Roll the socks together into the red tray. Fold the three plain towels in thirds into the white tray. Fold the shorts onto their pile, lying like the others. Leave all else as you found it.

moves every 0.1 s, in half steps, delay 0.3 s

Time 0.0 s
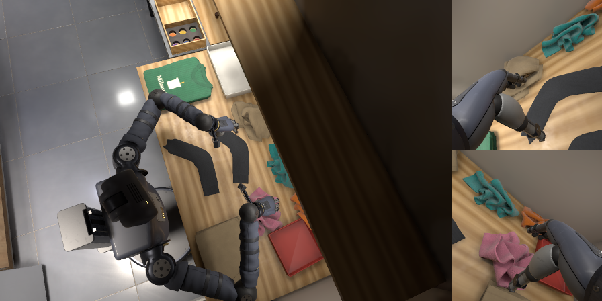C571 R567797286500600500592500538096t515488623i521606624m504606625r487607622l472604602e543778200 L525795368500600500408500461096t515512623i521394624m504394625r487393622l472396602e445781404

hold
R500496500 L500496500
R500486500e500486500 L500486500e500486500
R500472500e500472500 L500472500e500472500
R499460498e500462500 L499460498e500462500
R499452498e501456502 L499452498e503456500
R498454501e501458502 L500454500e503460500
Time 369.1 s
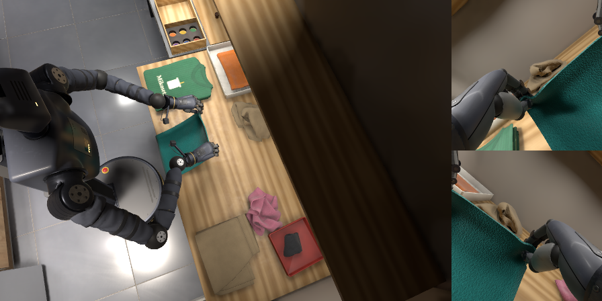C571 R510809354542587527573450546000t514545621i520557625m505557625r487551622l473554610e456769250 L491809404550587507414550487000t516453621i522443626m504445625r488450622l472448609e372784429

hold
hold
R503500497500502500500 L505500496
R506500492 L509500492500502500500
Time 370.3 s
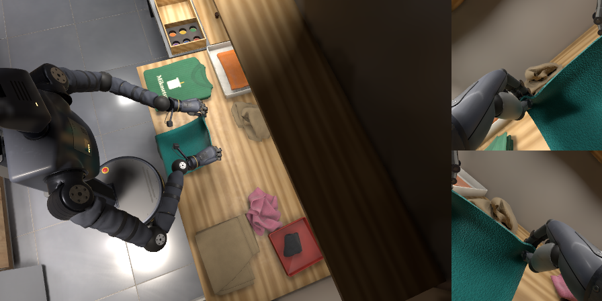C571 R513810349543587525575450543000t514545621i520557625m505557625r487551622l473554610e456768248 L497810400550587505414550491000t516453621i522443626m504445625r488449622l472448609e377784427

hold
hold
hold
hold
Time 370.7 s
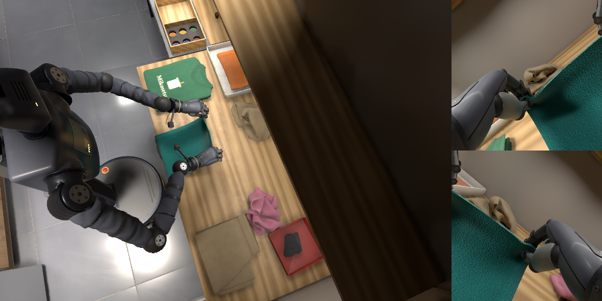C571 R514810348543587525575450543000t514545621i520557625m505557625r487551622l473554610e456768247 L498810399550587505414550491000t516453621i522443626m504445625r488450622l472448609e378784426

R493500498 L493502498e494498505
R485502495502500499500 L483502493500500497500e486502505
R474504488502500496500 L472502490e472510498
R464504486502500496500 L461504486502500496500e464514492
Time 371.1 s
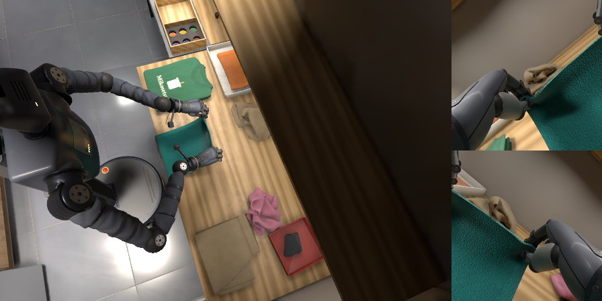C571 R514810348543587525575450543000t514545621i520557625m505557625r487551622l473554610e456768247 L498810399550587505414550491000t516453621i522443626m504445625r488450622l472448609e378784426

R460506485502498496500 L457506484500498494500e455516488
R457510482503498495500 L453510483500498494500e453518485
R456512483503498495500e476506476 L453512483500498494500e450516482
R454512484503498495500e476506479 L453512483500498494500e449516481
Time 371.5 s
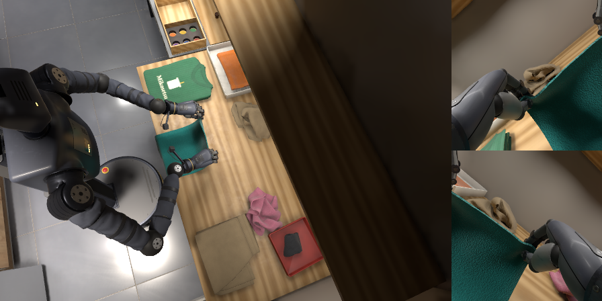C571 R508811346545585526574448543000t514545621i520557625m505557625r487551622l473554610e453770244 L491811397552585506415552491000t516453621i522443626m504445625r488450622l472448609e373786426

R457514484503498495500e474508480 L453516483500498494500e449514478
R456518483503498495500 L454518481500498494500
R457518484 L456518483502498493500
R460522485502498496500 L456522483502498493500
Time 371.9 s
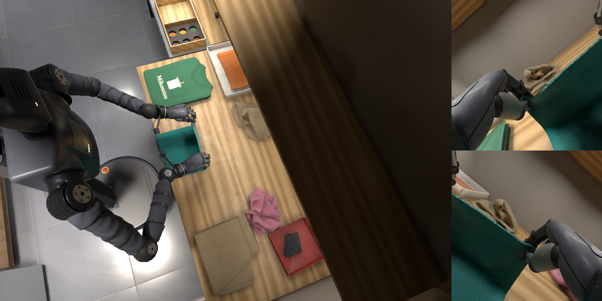C571 R499813342548583529571444543000t514545621i520557625m505557625r487551622l473554610e448771239 L481813393555583507418556490000t516453621i522443626m504445625r488449622l472448609e362789422

R461524486503498495500 L459524483500500494500
R463528485503498495500 L460526485500500494500
R465532488503498495500 L461530486500498494500
R467536489505498496500e479510494 L464536486500496494500e454508453
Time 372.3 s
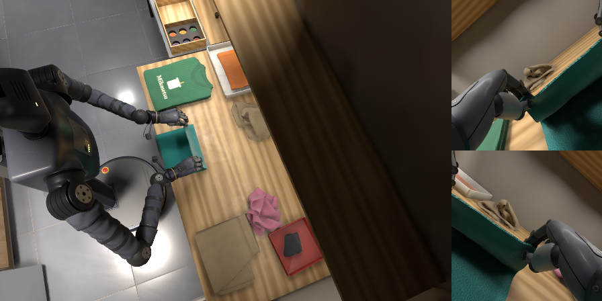C571 R491817339550581531569441543000t514545621i520557625m505557625r487551622l473554610e441773235 L473817390559580508420559489000t516453621i522442626m504445625r488449622l472448609e351792416

R468538488503498497500 L468538488500498494500
R474538488502498496500 L470540489
R476538491 L472538490500498497500
R479534492 L476536491
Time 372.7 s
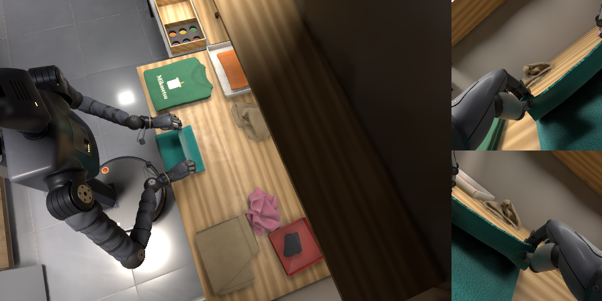C571 R483824336553577534565437542000t514545621i520557625m505557625r487551622l473554610e436776233 L464824386563577510423563488000t516453621i522442626m504445625r488450622l472448609e341794407

R483526493 L483528493
R492518497 L490518495
R497510500 L496510498
hold
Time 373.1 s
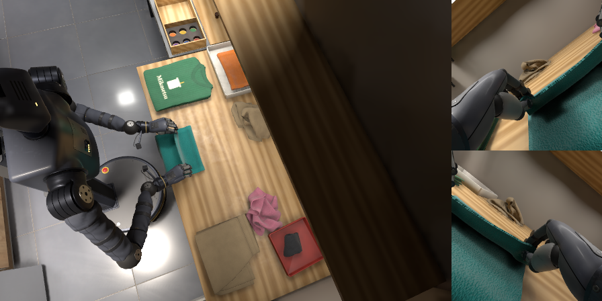C571 R478831334554577535564436542000t514545621i520557625m505557625r487551622l473554610e432778233 L459831384564576510425565488000t516453621i522442626m504445625r488450622l472448609e333795396

hold
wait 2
R500500500
hold
hold
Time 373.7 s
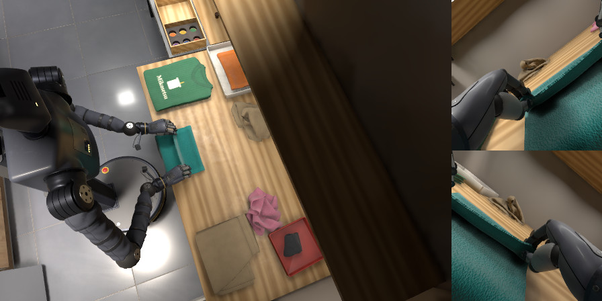C571 R477834334554577535564436542000t514545621i520557625m505557624r487551622l473554610e431779233 L457834384564576510425565488000t516453621i522442626m504445625r488450622l472448609e332795394

R499498498 L500498500
Rt505526486i500481492m500491496r500501500l500501500 Lt504474485i498522490m501508496r500499500l500499500
R500496500t503510496i500491497m499496499r500505500l500504500 L500498500t501491495i499511495m501503498r500495500l500495500
Rt500492502i498501499m499502500r500509500l500506500 L500496500t499508502i500501498m501497500r500492500l500493500
R500496500t500486503i496506500m500505500r500509500l500507500 L497496500t499516503i500496499m501493501r500492500l500491500
Rt501486503i498504500m500503500r500505500l500506500 Lt498516504i499498500m500495501r500494500
R497496500t500488502i499508501m500506501r500506500l500507500 L499498498t499516502i499493500m500492501r500492500l500492500
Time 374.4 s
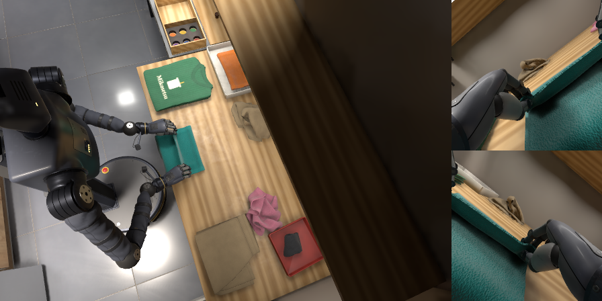C571 R477833333554577535564436542000t514545621i524556625m504558625r487554622l473556610e430779233 L457833383564576510425565488000t516453621i522442626m504444624r488447622l472445609e332795394

Rt500495500i499504500m500504500 L500496500t500506500i500496500m500496500r500495500l500495500
R499498498t500495500i500505500m500505500r500506500l500506500 Lt500505500i500495500m500495500r500494500l500494500
R500498500 L500498500
R500498500t500498500 Lt500501500
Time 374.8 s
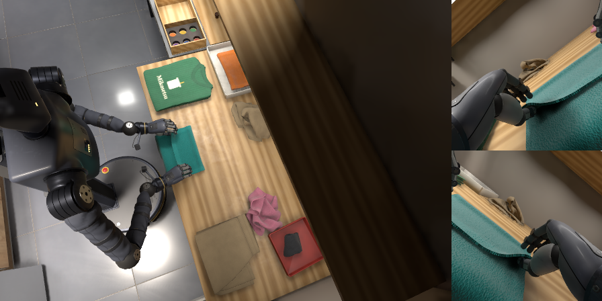C571 R477833333554577535564436542016t515531624i521562625m504562625r487562622l473564610e430779233 L457833383564576510425565488016t515469625i521438625m504438625r488438622l472437609e332795394

Rm500501500 Li500499500m500499500r500499500
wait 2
R490496498502500499500t500499500i500501500m500501500r500501500l500502500 L492496499t500502500i500499500m500499500r500499500l500498500
R479492494502500496500t500497500i500503500m500504500r500503500l500504500 L480492496500500497500t500504500i500496500m500497500r500496500l500496500e480494499
R464490489505502493500i500503500r500503500 L466490495501502492500m500497500e466488495
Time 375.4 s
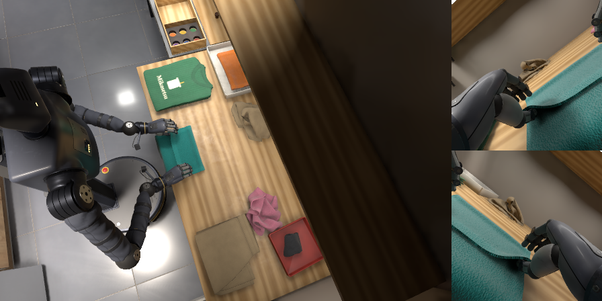C571 R476832333554577535564436542026t515526624i521567625m504567625r487568622l473569610e430778232 L457832383564576510425565488025t515473624i521433625m504433625r488432622l472431609e332795394

R453488485506502489500t500496500i500504500m500504500r500504500l500503500 L455490491502502487500t500503500i500497500m500496500r500497500l500497500e460484503
R443492481509502486500t500496500i500504500m500503500r500504500l500503500 L447494485502500485500t500503500i500497500m500496500r500497500l500497500e464480526
R438500477510504484500t500496500m500503500l500503500 L442500479503500482500t500504500i500497500r500497500l500496500e473478545
R435504474511504482500t500496500i500504500m500503500r500504500l500504500 L436504476503500479500t500504500i500496500m500496500r500496500l500496500
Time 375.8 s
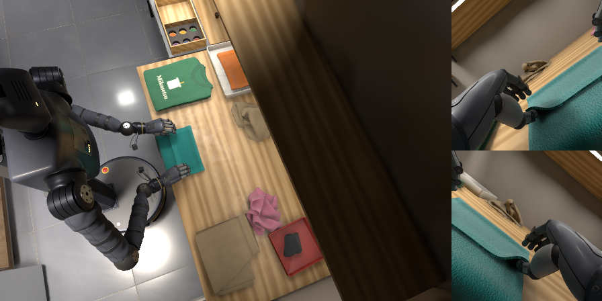C571 R472831332556574536563433540031t515524624i521570625m504570625r487570622l473573610e428779231 L453831383566575510426567488031t515476624i521430625m504430625r488429622l472427609e328793394

R432506474510502481500t500496500m500503500l500504500e469510498 L432506474503498479500t500504500i500497500r500497500
R432506474511502479500t500496500i500504500m500504500r500504500l500504500e470512502 L434508473503496479500t501504500i500496500m500496500r500496500l500496500
R439510476513504481500i500503500e468516509 L438510475503496476500r500497500
R452514481513504481500t501495500i500505500m500505500r500505500l499504500 L452512481503498476500t500505500i500495500m500495500r500495500l500495500
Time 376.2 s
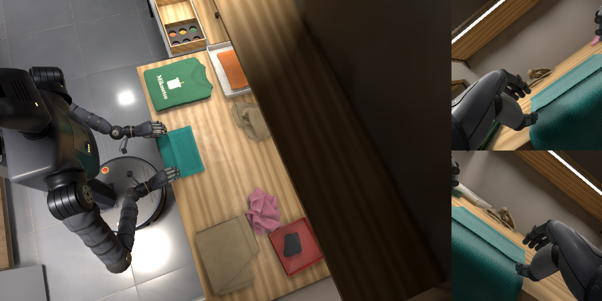C571 R460830327565565540555424534039t515520624i521574626m504574625r487575622l473576610e421780228 L441830378575565512436576490039t514480624i521426625m504426625r487425622l472423609e321789401

R464522486511504479500t501497500i500503500m500503500r500503500 L464520486504498478500t500503500i500497500m500497500r500497500
R471538491510504478500t500494500i500506500m500506500r500506500l500506500 L472538490503496476500t500506500i500494500m500494500r500494500l501496500
R474554491510504478500t500497500i500503500m500503500r500503500l500503500 L476554491505496475500t500503500i500497500m500497500r500497500
R481564493511502479500t500493500i500506500m500506500r500506500l501503500 L483564493504496478500t500507500i500493500m500494500r500493500l500494499
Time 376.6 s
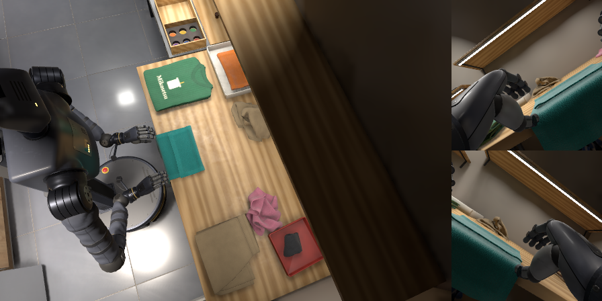C571 R448831322573553543545415526047t514516624i521578626m504578625r487578622l473580610e414783230 L429831373584552515448585491047t515484624i521422625m504422626r487422622l472419609e319787403

R488566495511502482500t500497500i500503500m500503500r500503500l500502500 L488566495504496480500t500503500i500497500m500497500r500497500l500497500
R495554497507502486500t500494500i500505500m500505500r500505500l500503499 L493554498502498485500t500506500i500495500m500495500r500495500l500497500
R497538500503502492500l500504499 L497540500502498490500e551518477
R500522500t500497500 L500522500t500503500l500498499
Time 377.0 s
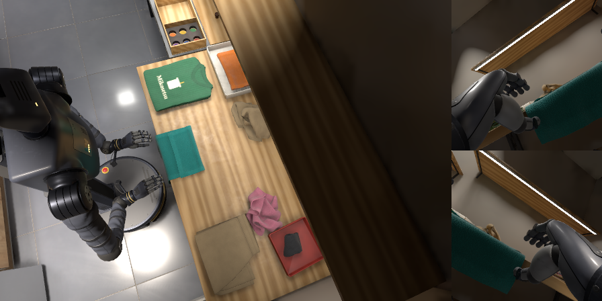C571 R442841320582534545529406516059t515510624i521584626m504584625r487585622l473586610e408791241 L423841371592534519467594493059t515490624i521416626m504416626r487415622l473413609e328792398

hold
hold
hold
R502500499t500497500i500503500m500503500r500503500l499503499 L500502503t500503500i500497500m500497500r500497500l499494498
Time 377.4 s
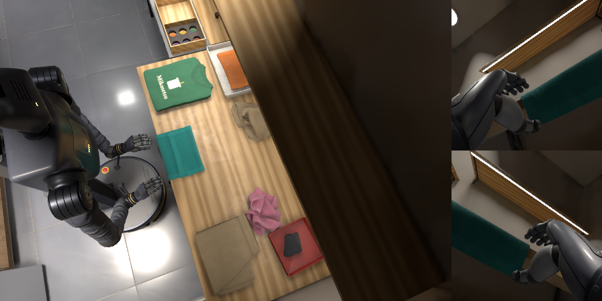C571 R441849320585526546523403512069t515504624i521589626m504589625r487589622l473590609e405796252 L422849370595525520475597494069t515495624i521411626m504411626r487411622l473410609e338797392

R503500500t500496500i500504500m500504500r500504500l499504498 L503502503t500504500i500496500m500495500r500496500l499493498
R504502502500500497500t500495500i500505500m500505500r500505500l500505498 L504500505502500499500t500505500i500495500m500495500r500495500l499493497
R505502503i500504500m500504500r500504500 L505500503t500504500i500496500m500496500r500496500l500495498
R505500503t500496500i500504500m500505500r500504500l500505498 L505502503t500504500i500496500m500496500r500496500l500496498
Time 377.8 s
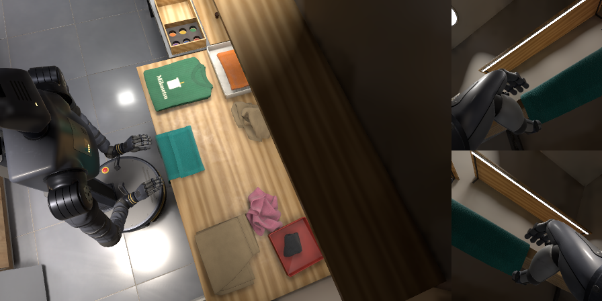C571 R441849320585526546523403512071t515504624i521590626m504590625r487590622l473591608e405795251 L422849371594526521475597494071t515496624i521410626m504410626r487410622l473411609e338797392

R503500503t500496500i500504500r500504500l499504498 Lt500504500i500496500m500496500r500496500l500496498
R504500502t500495500i500504500m501505500r500505500l499504498 L503500503499500498500t500504500i500496500m500496500r500495500l500497499
R504502502t500496500i500504500r500504500 L503500503t500504500i500496500m500496500r500496500l499495498
R504502502t500496500i500504500m500505500r500504500l499505498 L504500505t500504500i500496500m500496500r500496500l499495497
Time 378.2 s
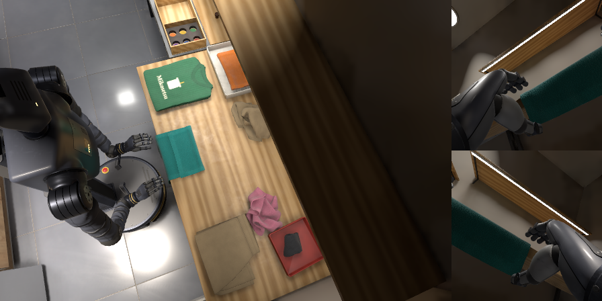C571 R442849320585525546522403512082t515498624i521596626m503596625r487596622l473596606e405796253 L424849371595525521475597495083t515502624i521404626m504404626r487404622l472403606e339797392

R503500503502500499500t500497499i500503499m500504499r501504500l500505497 L504502505t500504499i500497499m500496499r500496500l500496498
R504500502t500497499i500503499m500505500r501505500l500505497 L505502503502500499500t501503499i500497499m500495500r500496500l500496498
R504502502m500503500 L504500502
Rl500501500
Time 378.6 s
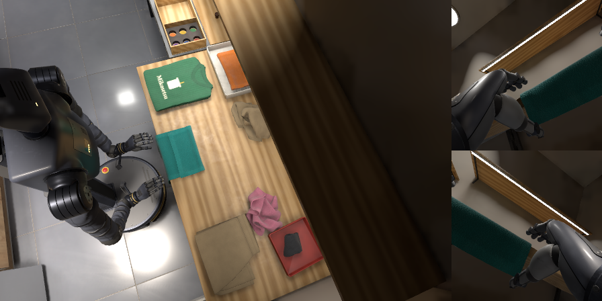C571 R443850321585525546522403512093t515493624i521601626m504600626r487601622l472598606e405796253 L424850372595525520476597494093t515507624i521399626m504400626r487399622l472400605e340797392

R501500502 Lt500501500
hold
hold
R504500502 L505500503
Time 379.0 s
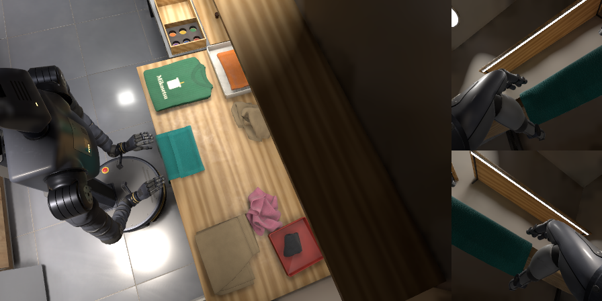C571 R444850321585524546521403511096t515490623i521603625m504605625r488606622l472604602e406796254 L425850372595524521476597495096t515511623i521397625m504394626r487395622l472396603e341797392

R511500504t500499500l500501500 L511502504r500499500
R518500505 L518502508
R524502509 L524502509
R528502510 L528502510
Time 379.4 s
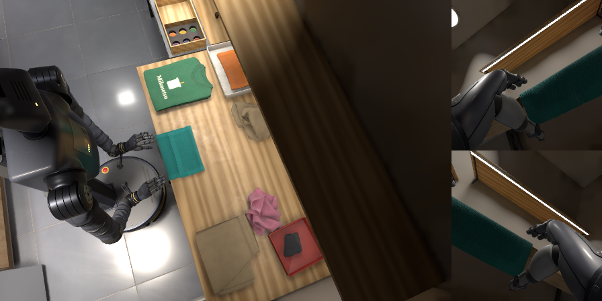C571 R444850321585524546521403511096t515489623i521603625m504605625r488606622l472603603e406796254 L426850373595524521477597495096t515511623i521397625m504394626r487395622l472396602e341797392

R530502513i500502499m500501500 L530502511t500501500i500497499
R530502513 L530502513
R530502513 L530500513e529502512
R528502510 L529500512e529502512
